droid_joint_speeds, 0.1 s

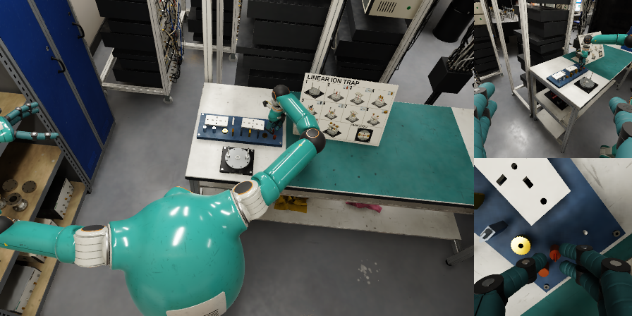R joints 67 86 -66 74 -82 80 -113, 467 -541 57, -1 -1 -100, 45 -89 0, 14, tips 0 -16 145, 12 15 147, -12 15 147. L joints 50 70 23 93 -57 93 -113, 419 318 450, 35 -87 -34, -92 -38 2, 126, tips 0 75 145, 12 -74 147, -12 -74 147. Torso joints 477. Base. Camera -393 -2 1272, 51 -22 -83, -32 -95 5

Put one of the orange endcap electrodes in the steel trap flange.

[-0.04, -0.04, -0.01, -0.02, -0.02, -0.06, 0.00, 0.89, 0.000, 0.000, 0.000, 0.000, 0.000, 0.000, 0.000, 0.000, 0.000, 0.00, 0.00, -0.01, -0.01, 0.00, 0.00, 0.00, 0.00, 0.000, 0.000, 0.000, 0.000, 0.000, 0.000, 0.000, 0.000, 0.000, 0.000, 0.000, 0.000, 0.00]
